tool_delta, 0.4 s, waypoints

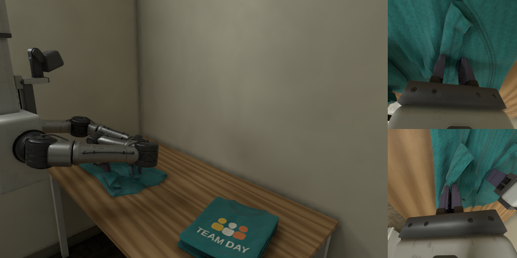R -432 602 1230, 14 97 21, 55 -25 80, 3. L -306 667 1336, -3 100 -1, 92 3 39, 29. Base. Camera 690, 1 29 96, 100 -3 0

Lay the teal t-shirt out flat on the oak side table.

R500500500500500500501 L500492500500500500493
